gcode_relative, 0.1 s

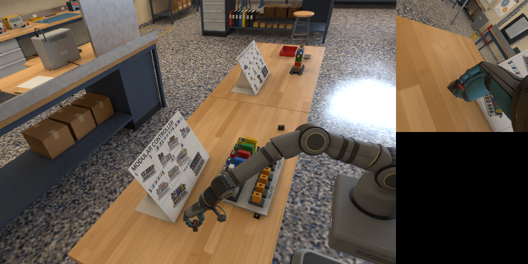R 615 287 68, 0 0 -100, 89 45 0, 11, tips 13 27 104, 17 51 105, 3 51 105. Base. Camera 314 733 889, 40 -70 -60, -89 -44 -7

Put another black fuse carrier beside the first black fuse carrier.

G91 G1 X2.0 Y-17.1 Z13.2 A0.0 B-0.1 C-3.9 S0.0
